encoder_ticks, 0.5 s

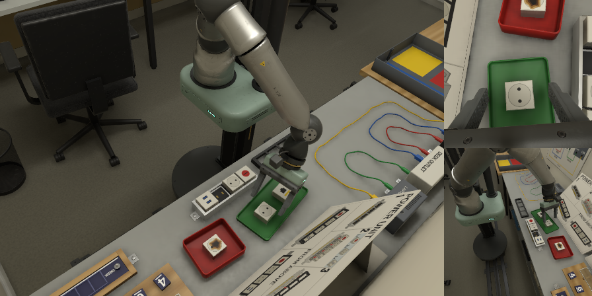R joints -43 43 44 110 -79 57 -55, 256 493 872, 49 9 -87, 17 -98 0, 78. Torso joints 496. Camera 731 780 1690, -46 -47 -75, -76 65 6
1556,2543,2550,3302,1154,2693,1428,78,496

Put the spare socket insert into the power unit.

1534,2589,2519,3304,1100,2676,1481,57,496
